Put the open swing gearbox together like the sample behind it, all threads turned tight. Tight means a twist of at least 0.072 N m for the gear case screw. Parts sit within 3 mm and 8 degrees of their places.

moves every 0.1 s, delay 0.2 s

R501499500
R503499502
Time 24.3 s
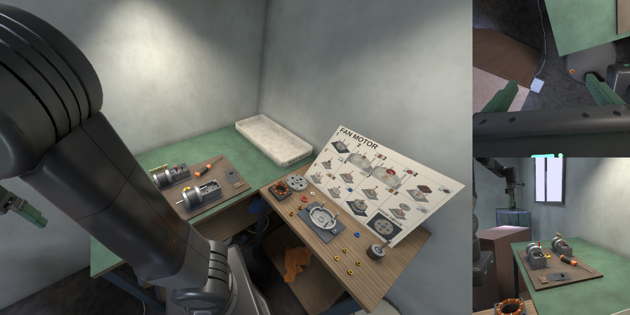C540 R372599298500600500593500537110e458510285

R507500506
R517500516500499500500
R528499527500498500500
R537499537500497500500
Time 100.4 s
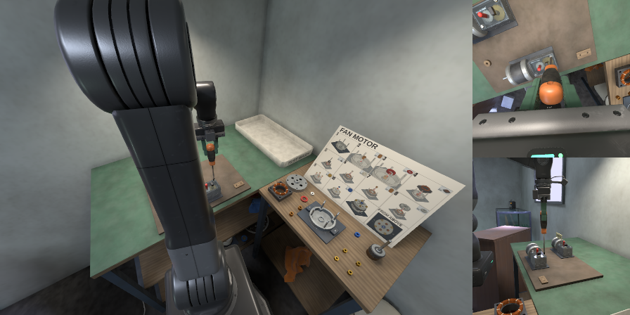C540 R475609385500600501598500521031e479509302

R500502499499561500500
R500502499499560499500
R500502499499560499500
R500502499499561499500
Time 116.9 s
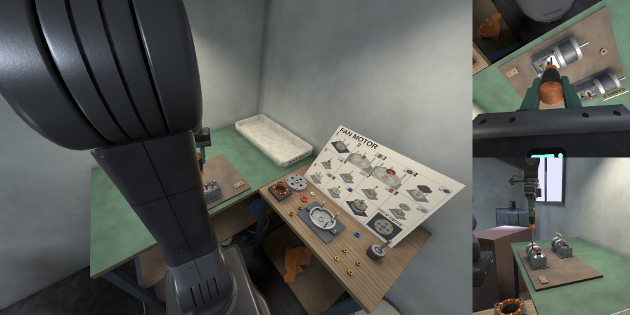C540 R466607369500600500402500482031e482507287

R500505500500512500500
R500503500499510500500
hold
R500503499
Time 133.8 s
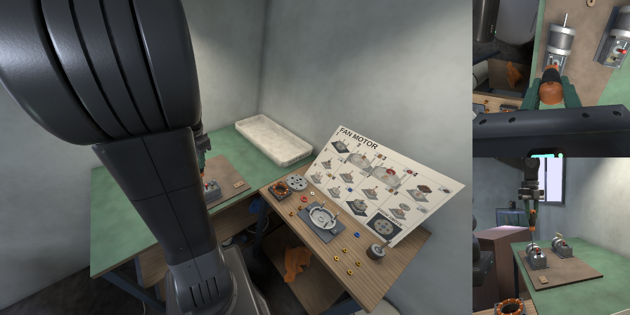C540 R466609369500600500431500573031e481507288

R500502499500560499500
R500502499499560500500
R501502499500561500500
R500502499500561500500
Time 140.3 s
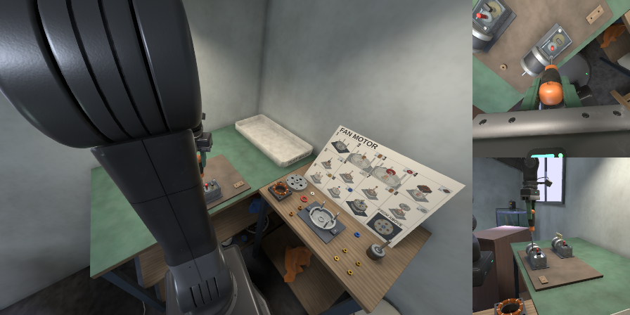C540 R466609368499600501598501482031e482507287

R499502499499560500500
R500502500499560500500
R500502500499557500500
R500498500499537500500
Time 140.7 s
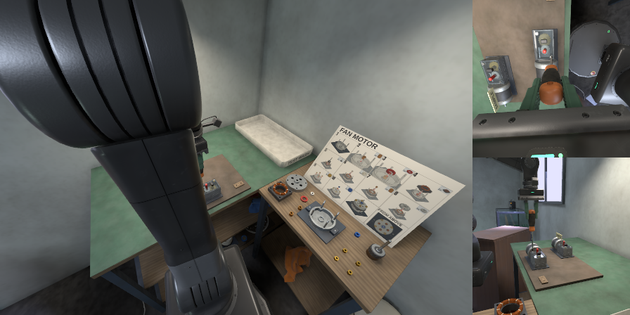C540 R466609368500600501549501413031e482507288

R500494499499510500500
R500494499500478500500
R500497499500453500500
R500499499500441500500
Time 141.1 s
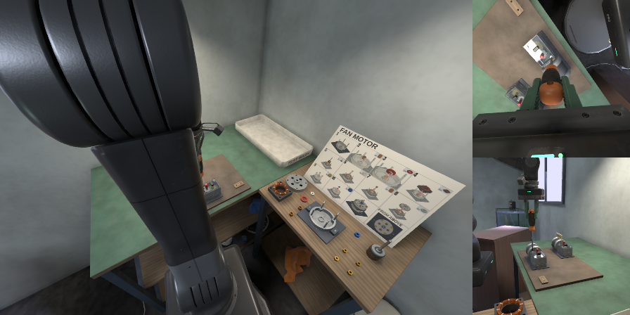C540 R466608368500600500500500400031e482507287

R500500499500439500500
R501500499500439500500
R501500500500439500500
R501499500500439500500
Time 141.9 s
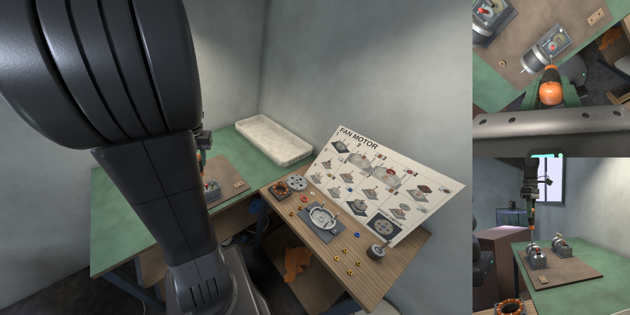C540 R466607368500600500600500509031e482507287

R500500500500439500500
R500500500501439500500
R500500500501439500500
R500499500500439500500
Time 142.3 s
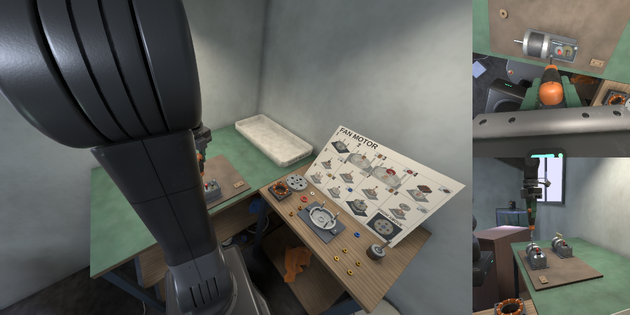C540 R466607368500600499555501583031e482507287

R500499500500439500500
R500500501500439500500
R500500500500439500500
R499499500500439500500
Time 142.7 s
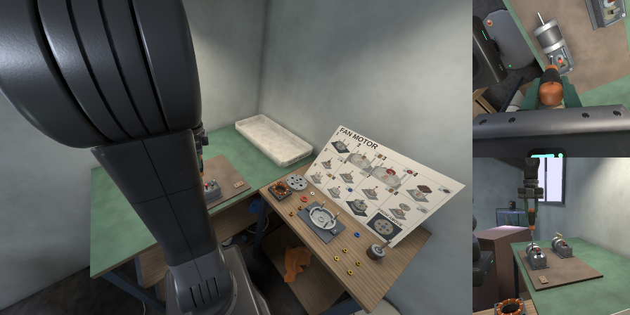C540 R466607368500600500469500595031e482507287

R499499500500439500500
R500500500500439500500
R500501499500444500500
R500504499
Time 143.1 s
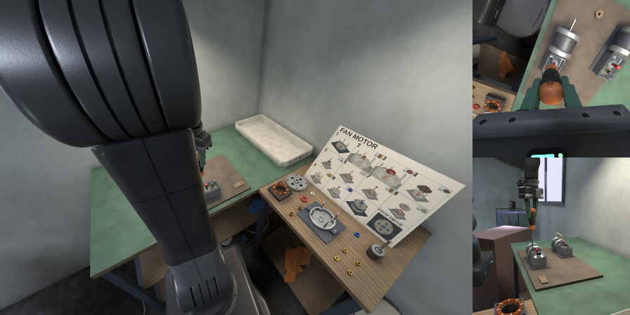C540 R466607369500600500407500536031e482507288

R500507500500498500500
R500505500500507500500
R500502499500504500500
hold
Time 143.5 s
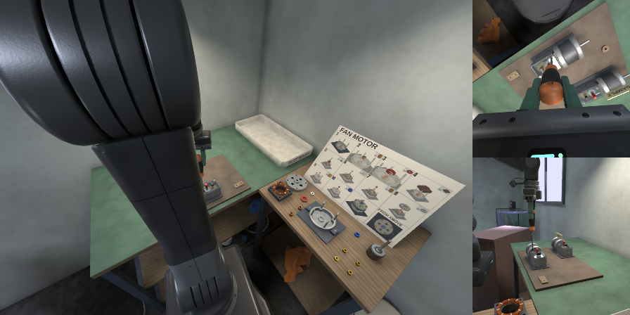C540 R466609369500600500400500490031e481507288

hold
R500502500500524500500
R501502500500549500500
R501502500500560500500
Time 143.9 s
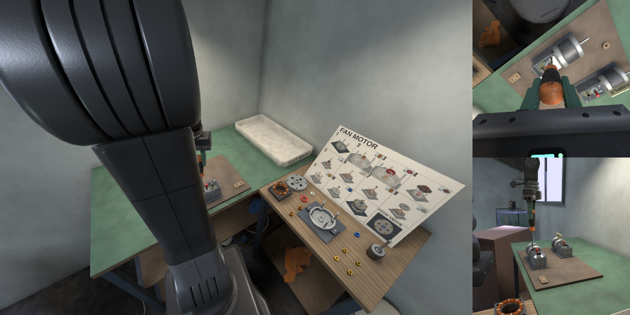C540 R466609369500600500400500494031e481507288

R501502500500560500500
R500502500500560500500
R500502499500561500500
R500502499500561500500
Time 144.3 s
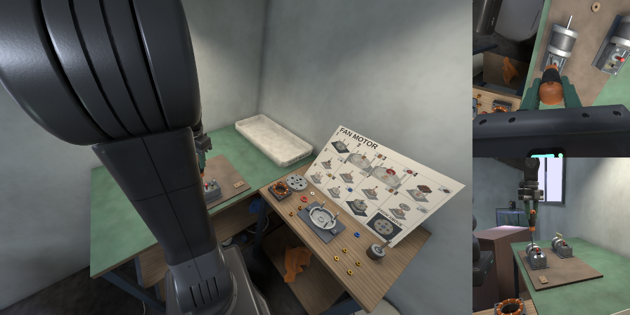C540 R466609369500600500424500565031e481507288

R501502499500560500500
R501502500499560500500
R500502500499561500500
R500502499499561499500
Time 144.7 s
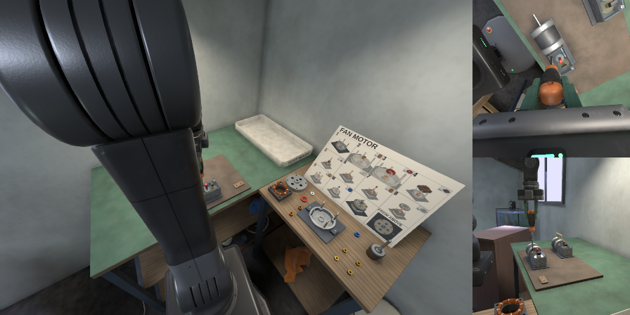C540 R466609368499600500500500600031e482507288

R500502499500560499500
R500502499500560500500
R500502499499561500500
R500502499499561500500
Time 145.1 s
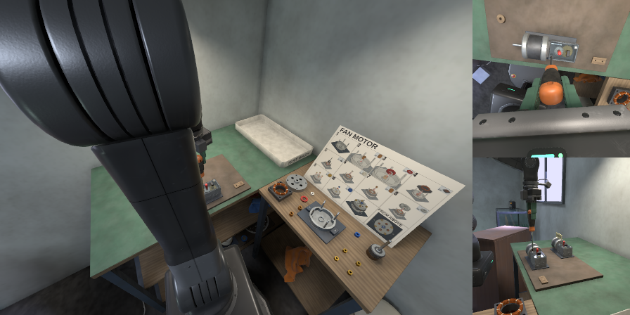C540 R466609368499600500577500564031e482507288

R500502499499561500500
R500502499499561500500
R500502499499560500500
R499502500499560500500
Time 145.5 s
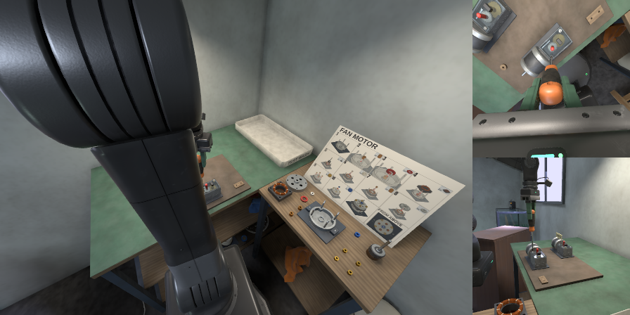C540 R466609368499600501598501482031e482507287

R499502500499561500500
R500502500499561500500
R500502499499556500500
R500498499499536500500
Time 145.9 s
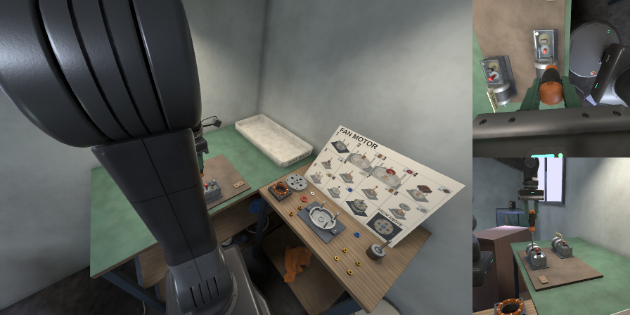C540 R466609368500600501549501413031e482507288

R500494499499511500500
R500494499499479500500
R500497499500453500500
R500500499500441500500
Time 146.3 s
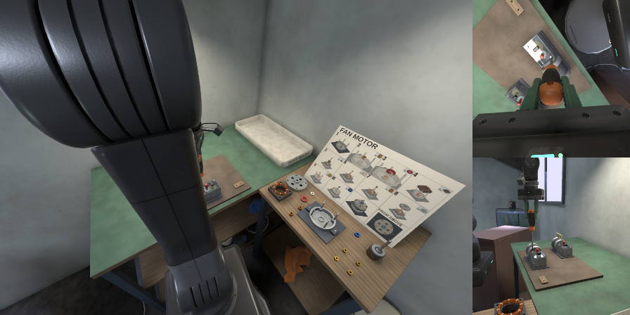C540 R466608368500600500504500400031e482507287

R500500499500439500500
R501500500500439500500
R501499500500439500500
R501499500500439500500
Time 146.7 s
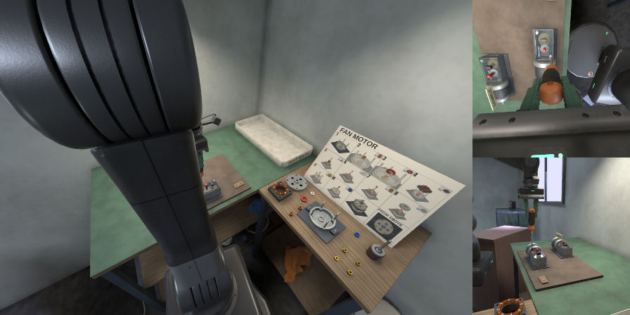C540 R466608368500600500577500437031e482507287

R500499500500439500500
R500500500500439500500
R500500500500439500500
R501500500500439500500
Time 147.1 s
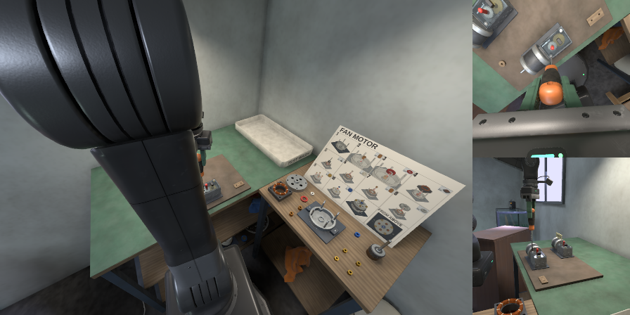C540 R466607368500600500598500520031e482507287

R501499500500439500500
R500500500500439500500
R500500500500439500500
R500500500500439500500
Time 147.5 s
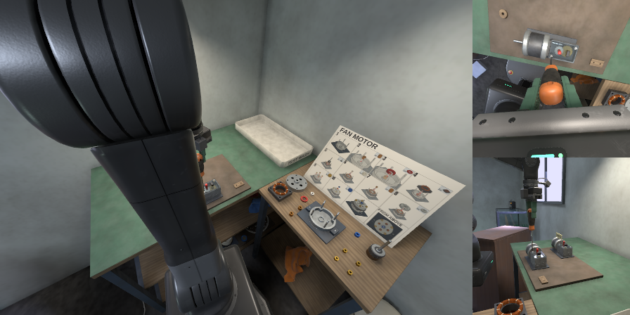C540 R467607368500600500555500583031e482507287

R500499500500439500500
R500499500500439500500
R500499500500439500500
R499500500500439501500
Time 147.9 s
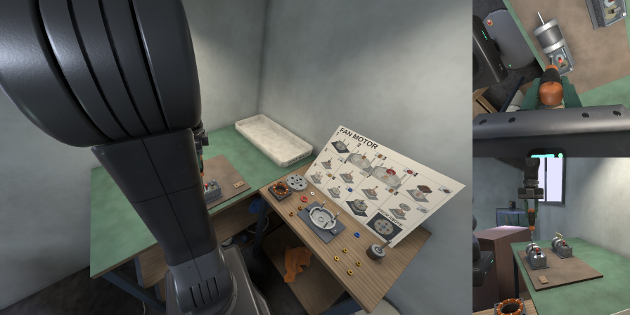C540 R466608368500600499470501595031e482507288

R499500500500439501500
R500500500501439500500
R500500500501444500500
R500503499500470500500
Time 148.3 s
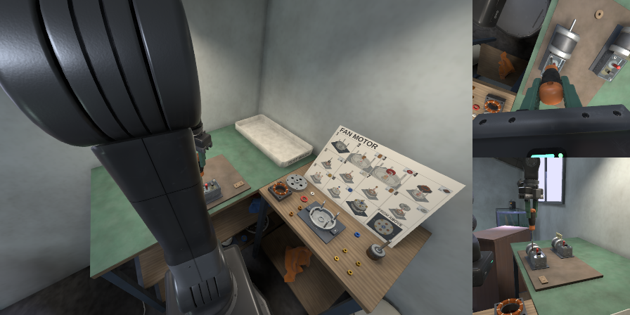C540 R466608369500600499407500536031e482507288

R500507500500498500500
R500506500500507500500
hold
hold
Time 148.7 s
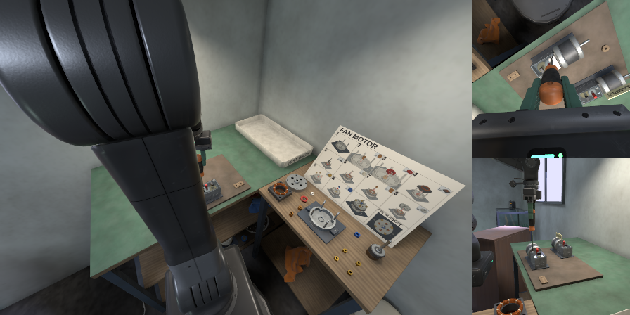C540 R466609369500600500400500491031e481507288

R500502499500522500500
R500502499500544500500
R500502500500553500500
R501502500499554500500
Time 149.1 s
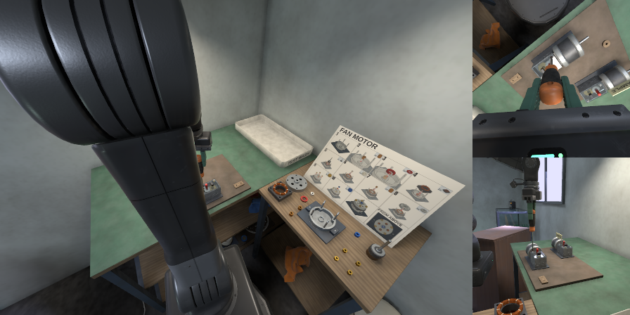C540 R466609369500600500400500505031e481507288

R501502500500555500500
R501502499500555500500
R500502499500555500500
R500502499500555500500
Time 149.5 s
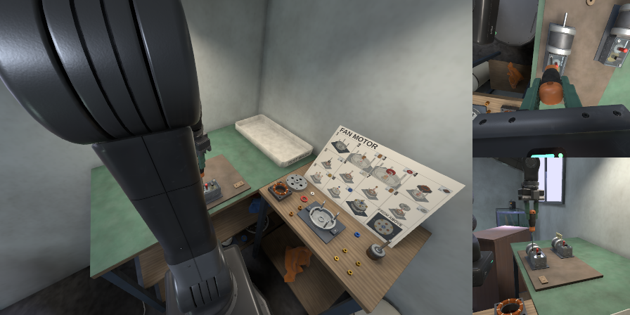C540 R466609369500600500432500573031e481507288

R500502499500554500500
R500502499500554500500
R500502500499555500500
R500502500499555500500
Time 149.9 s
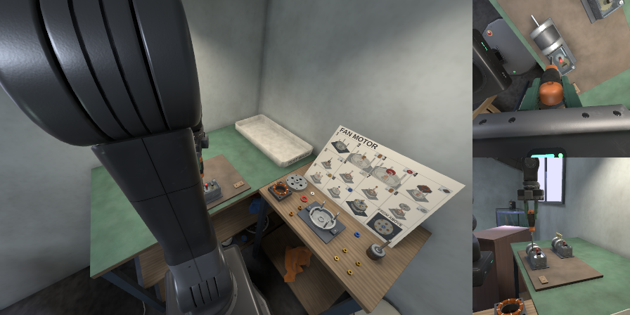C540 R466609368499600500504500600031e482507288

R500502499500555500500
R500502499500554499500
R500502499499551499500
R500502500499548500500
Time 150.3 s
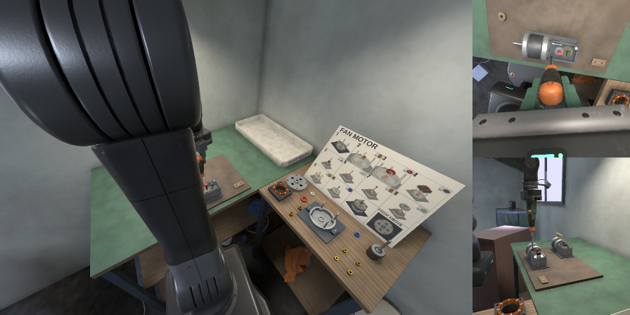C540 R466609368499600500574500567031e482507288

R500502499499546500500
R500502499500546500500
R500502499499546499500
R500502500499546500500
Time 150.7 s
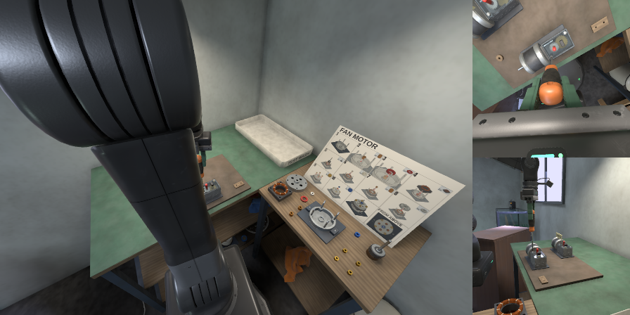C540 R466609368499600500600501503031e482507288

R500502500499546500500
R500502499499546500500
R500502499499546500500
R500502499499546500500
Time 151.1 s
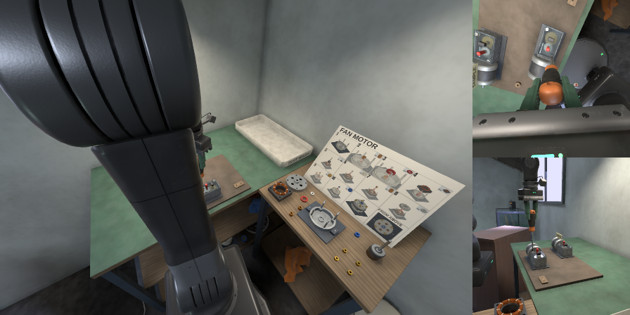C540 R466609368499600501581501441031e482507288

R500502500499547500500
R500502500499547500500
R500502500499547500500
R500502499499545500500
